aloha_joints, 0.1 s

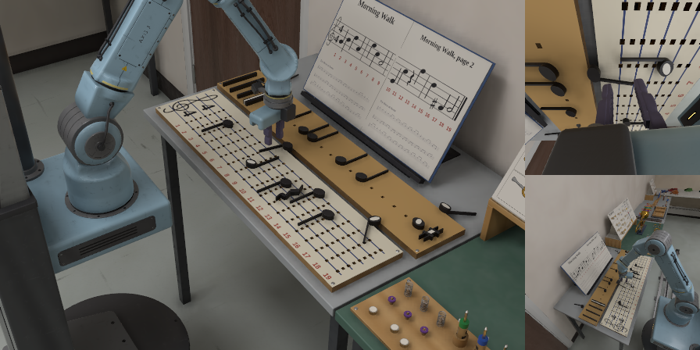R joints 2 30 -12 119 1 38 46, 487 -87 55, -1 -1 -100, -97 -22 1, 28. Torso joints 434. Base. Camera -312 -1283 1038, 42 67 -61, 84 -54 -1
[0.035, 0.528, -0.209, 2.071, 0.011, 0.656, 0.807, 0.39, 0.434, 0.000, 0.000, 0.000]

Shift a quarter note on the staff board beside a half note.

[0.021, 0.588, -0.212, 1.968, 0.022, 0.708, 0.838, 0.39, 0.434, 0.000, 0.000, 0.000]
